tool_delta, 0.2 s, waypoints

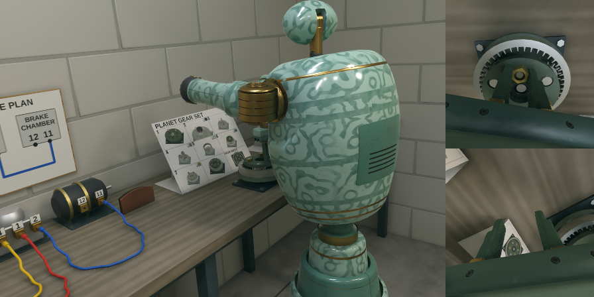R 169 411 1598, 1 100 0, 50 0 -87, 46. L 143 447 1366, 1 100 1, -85 1 -53, 22. Base. Camera 557, -2 28 96, 100 9 0

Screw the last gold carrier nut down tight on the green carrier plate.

R500500500 L500500499500500578478 B501500499
